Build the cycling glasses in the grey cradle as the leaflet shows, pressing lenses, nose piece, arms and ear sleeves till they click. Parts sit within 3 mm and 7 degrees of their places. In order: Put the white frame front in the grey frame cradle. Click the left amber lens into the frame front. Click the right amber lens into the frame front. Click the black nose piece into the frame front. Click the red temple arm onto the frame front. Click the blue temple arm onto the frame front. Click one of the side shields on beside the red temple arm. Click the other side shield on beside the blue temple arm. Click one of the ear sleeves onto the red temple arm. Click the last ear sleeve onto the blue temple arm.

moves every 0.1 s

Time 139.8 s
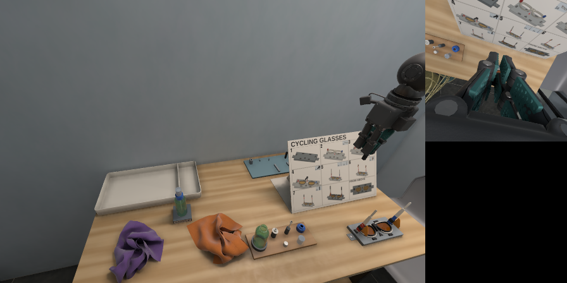C536 R620586362497600509598501521006e647487247

R507501496501501500500e555561490
R508498495502502500500e541551489
R505500494e520527492
R502501495e507509495
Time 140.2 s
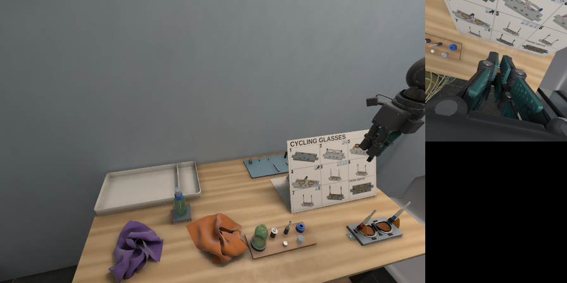C536 R623586360497599511598501520006e663508243

R500501496e503503496
R502504493500500499500e506508494
R508510486e517526488
R512515481e529550484
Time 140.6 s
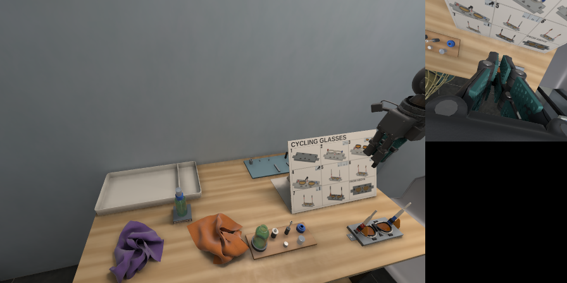C536 R626589355498599511598500520006e669513239

R513517480e532563485
R512521481e529566486
R510530479e525570486
R509538480e521574487
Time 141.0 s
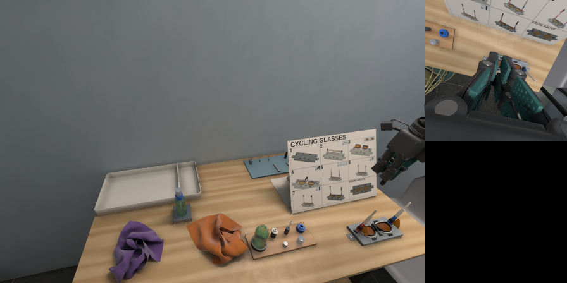C536 R631601347497599511598500520006e682543232

R508545484e515573491
R506547489e509561494
R503538494e504538496
R500524498e501518500
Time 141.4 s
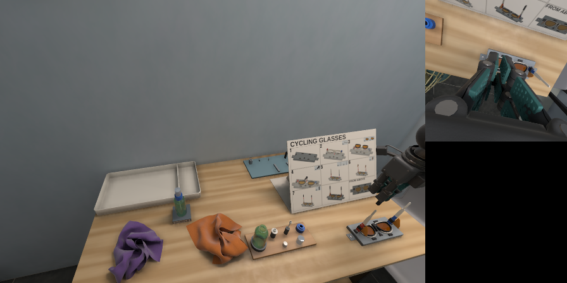C536 R633619343497599510598501520006e685569229

R497510499e500508501
hold
R498498500500500500500
hold
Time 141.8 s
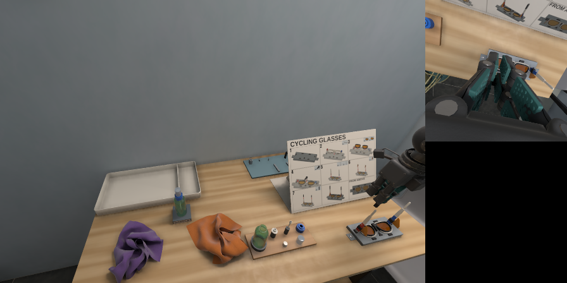C536 R633620342498599510598500520006e686571229

hold
hold
hold
hold
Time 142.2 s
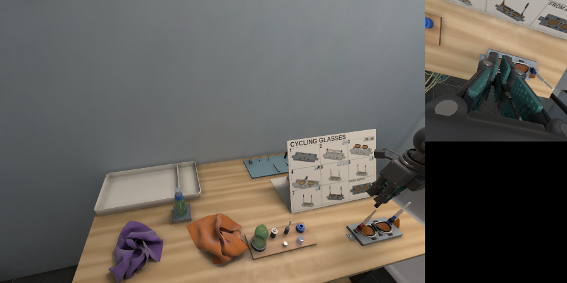C536 R633620342497599510598501520006e686571228

hold
R498499500
hold
hold
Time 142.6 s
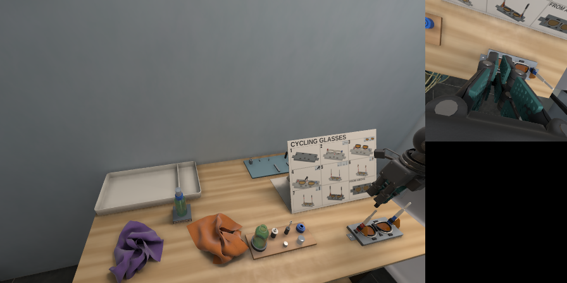C536 R633620342498599510598500520006e686571229

R499501498
R498501496500499499500
R498502495
R499502496499499500500
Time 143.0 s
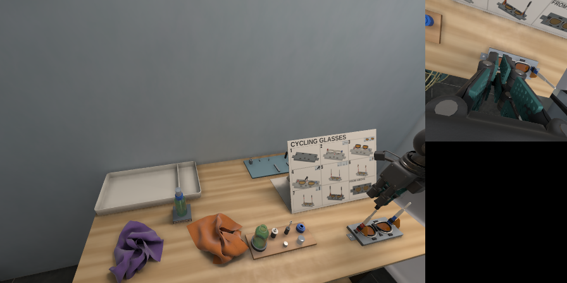C536 R633621341498599510598500521006e686573228

R500503498
R499504500
R499506500
R499507500
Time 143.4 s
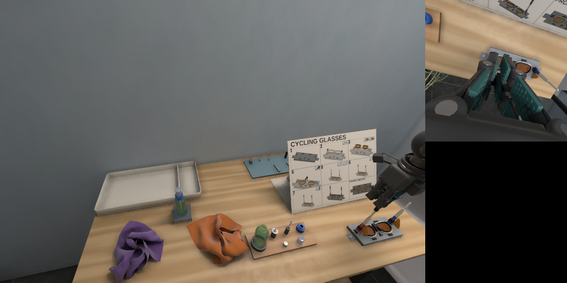C536 R633623341498600509598500521006e687573228

R499508500
R499509500
R499510500
R499511500
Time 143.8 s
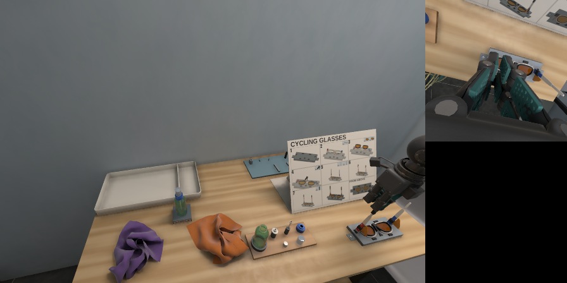C536 R633628341498600509598500521006e686574228

R499510500
R499509500
R500508500
R500508499501500500500
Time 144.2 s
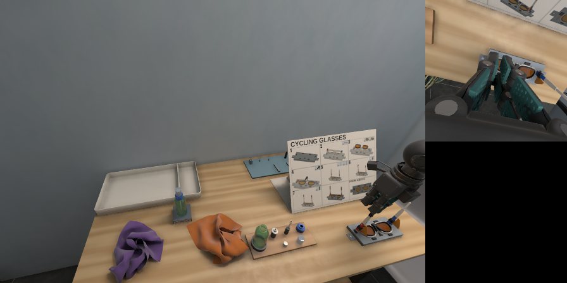C536 R633631341498600510598500521006e687575228

R499510500
R500513500
hold
hold
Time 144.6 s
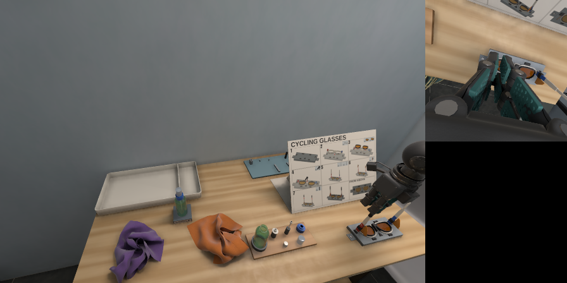C536 R633631341498599510598499521006e687575228

R501507500
R500502500
R500499500
R500497500500500500500
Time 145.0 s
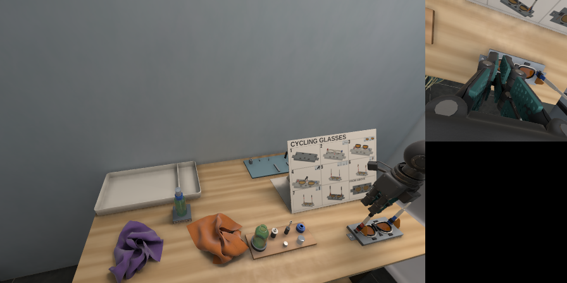C536 R633631341498599510598500521006e686576227

hold
hold
R499499500
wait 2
R499500500
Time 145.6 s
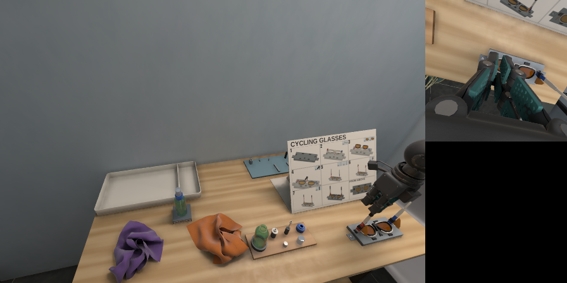C536 R633630341498599510598500521006e687576227

R499502500
hold
hold
hold
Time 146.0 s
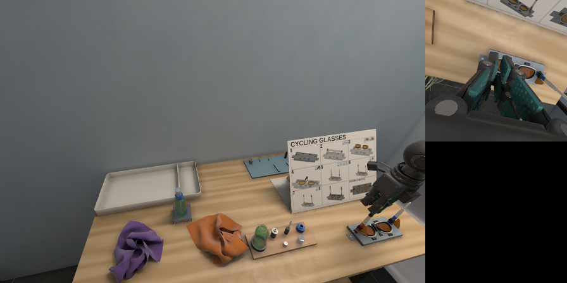C536 R633631341498599510598500521006e687576227

R500499500500500500514
hold
hold
hold
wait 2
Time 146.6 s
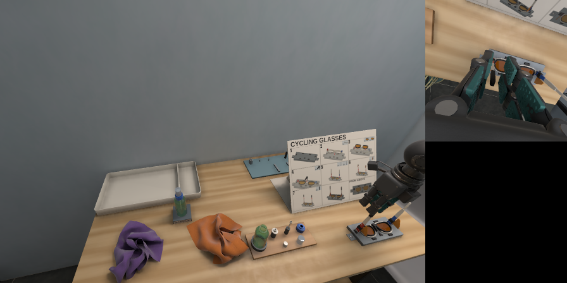C536 R633631341498599510598500521020e687576227

R499489499
R499477500
R498466502e501492505
R497459503
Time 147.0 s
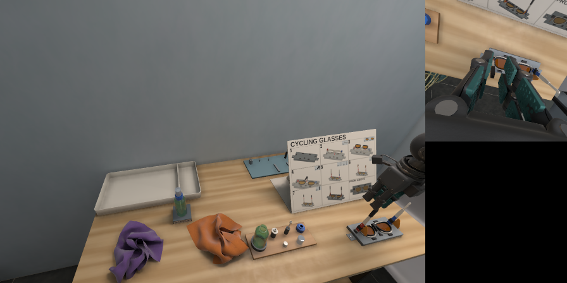C536 R633622341498599510598500521020e686574228

R496452508
R495449515
R492453522e494458525
R490457528
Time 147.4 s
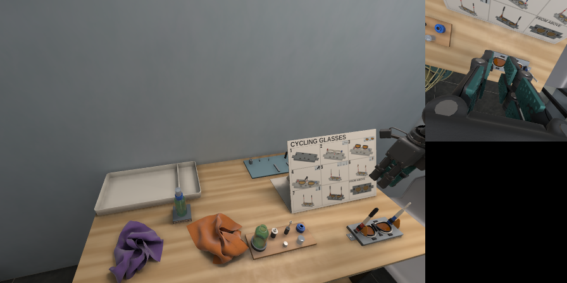C536 R631602347498599510598500521020e685560235

R488463535
R487468540
R485475544
R484480546e480463540
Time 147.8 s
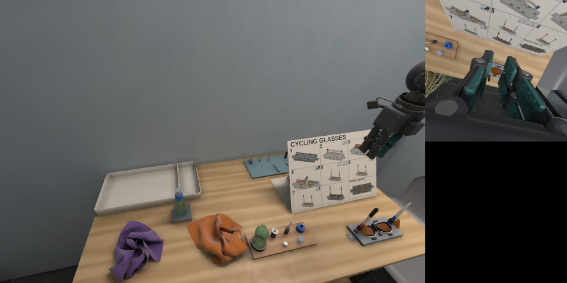C536 R625588364498600509598500521020e678538251

R484485547e477464540
R485490549
R484493550
R484497550501501500500
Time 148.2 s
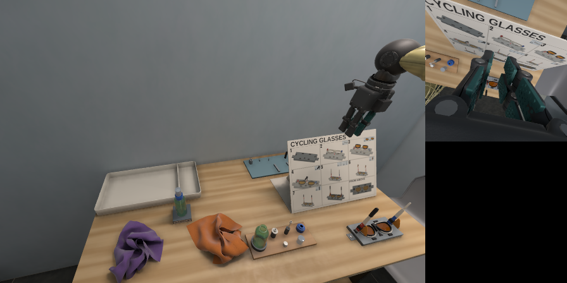C536 R618582385498600509598500521020e666524270

R484500550e475488543
R485502550e475493543
R485508549502500500500e474496542
R485512548e474500541
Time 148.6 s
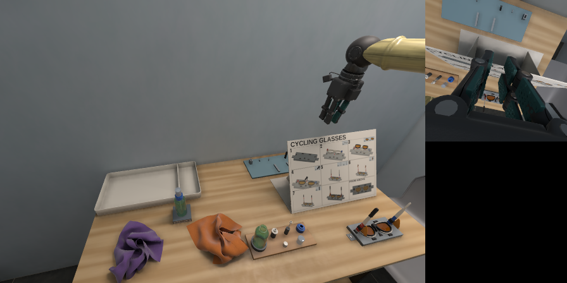C536 R611583407498600509598500521020e654519290

R485518546e474505541
R486525544e475509540
R488532540e478514537
R490536536e481517533
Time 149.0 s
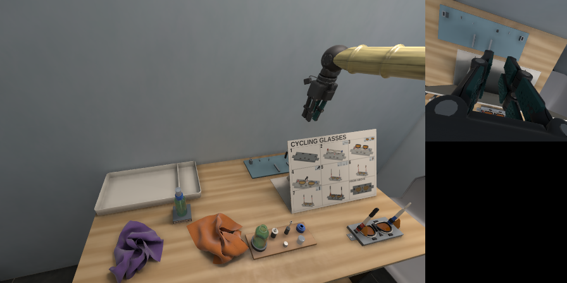C536 R605593427498600509598500521020e642523308

R491541531e484520529
R492545526e487522526
R495548521e490523522
R497550516501501500500e492524520
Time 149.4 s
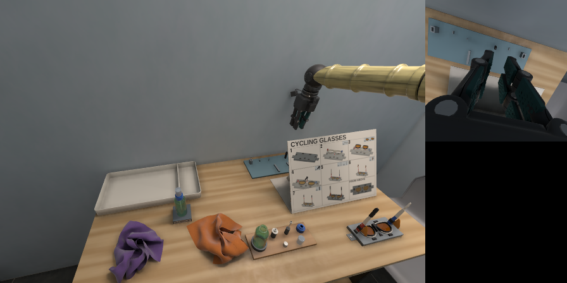C536 R601612439498600510598500521020e635532320

R498552512e494524516
R498552509e496525514
R499552506e498525511
R500550503e499523509
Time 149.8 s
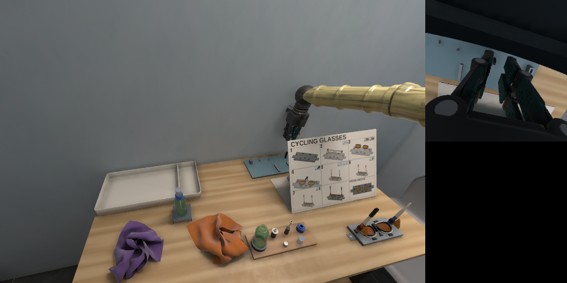C536 R600635444498599510598500520020e632543327

R501540501e499518507
R501528500e500513504
R501514499
hold
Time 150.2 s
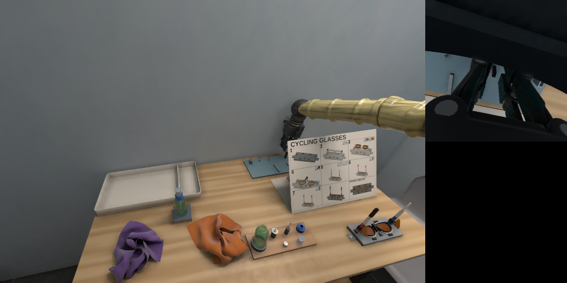C536 R600648444498599510598500520020e632549330

hold
hold
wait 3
R500499499
hold
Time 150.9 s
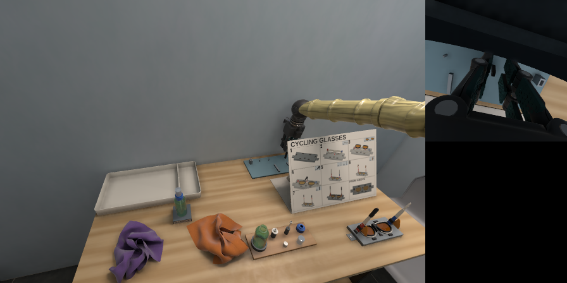C536 R600648444498599510598500520020e632549329

hold
hold
R500507500
R500513499
R500514499
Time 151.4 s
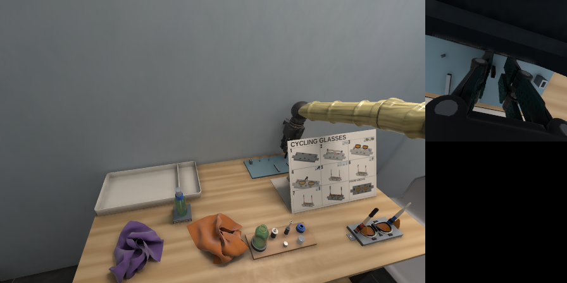C536 R600651444498599510598500520020e632550330

R500511500
R500509500
R499508500
R499505500
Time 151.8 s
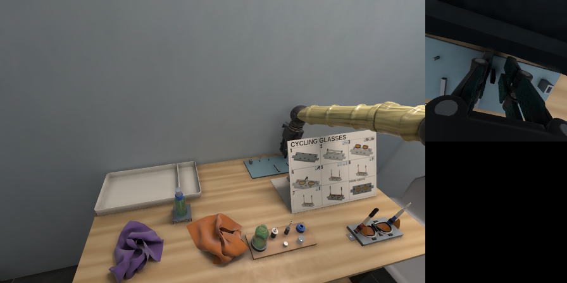C536 R600656444498599510598500520020e631552331

hold
hold
R500499500500500500480
hold
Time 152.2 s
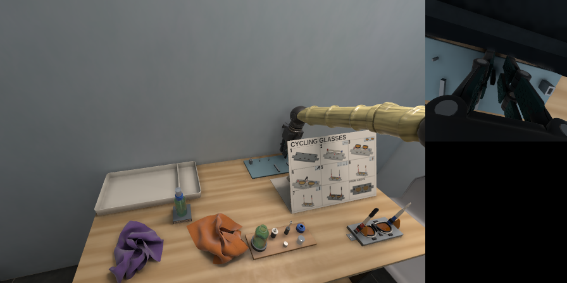C536 R600656444498599510598500520009e631552331

hold
hold
hold
hold
R499490499
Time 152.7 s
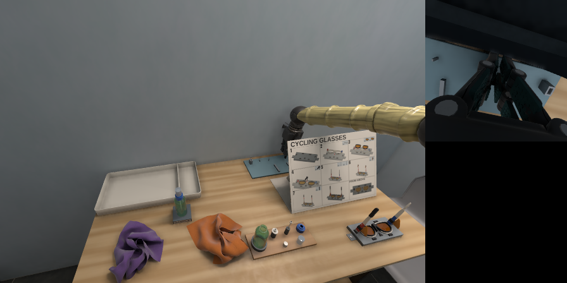C536 R600656444498599510598500520006e631552331

R499480499e504492494
R500467499e504487493
R501458498e503481492
R501451497e504476488
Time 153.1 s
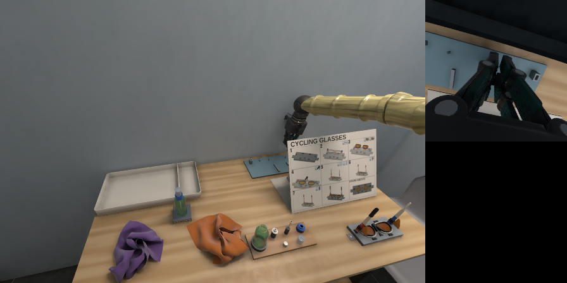C536 R601640443498599511598500520006e633546328

R502448494e505476487
R505447492e506475485
R508447489e508476483
R509448486e510477480
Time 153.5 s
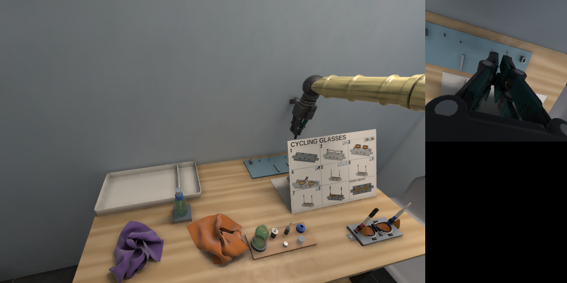C536 R604617439498599511598500520006e636535321

R511450482e511478478
R515452478e514479475
R517456474e517482472
R521460470e520484468
